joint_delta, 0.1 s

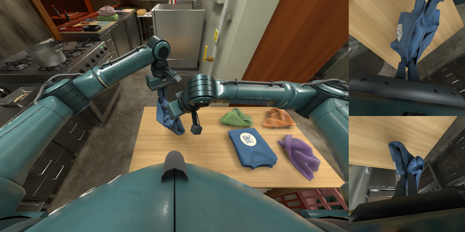R joints 81 29 -84 123 56 -80 62, 424 -5 1072, 44 28 -85, -53 85 0, 7. L joints 78 15 -70 77 74 -104 91, 521 53 1069, 0 1 -100, -54 84 1, 8. Torso joints 491. Base. Head 0 49. Camera 108 0 1416, 66 0 -75, 0 -100 0

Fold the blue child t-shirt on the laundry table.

R499541505498536557393501 L516514474516526514586497 B500500500 E500500
